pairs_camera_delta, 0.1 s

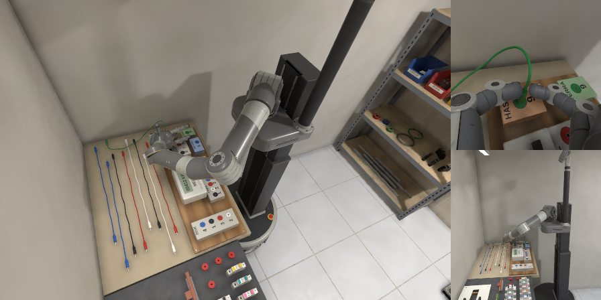R -329 -98 1355, -7 -43 90, 100 -7 4, 8, tips 0 -17 158, 30 125 157, 0 14 160, -30 124 157. Base. Camera 1952, 11 -64 -76

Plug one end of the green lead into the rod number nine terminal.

position x=+0 y=+0 z=+0 grip=-8 thumb thumb_x=+0 thumb_y=+4 thumb_z=+0 index index_x=+0 index_y=+0 index_z=+0 middle middle_x=+0 middle_y=-5 middle_z=+0 ring ring_x=+0 ring_y=-1 ring_z=+0 | base forward=+0 left=+0 turn_left=+0.0
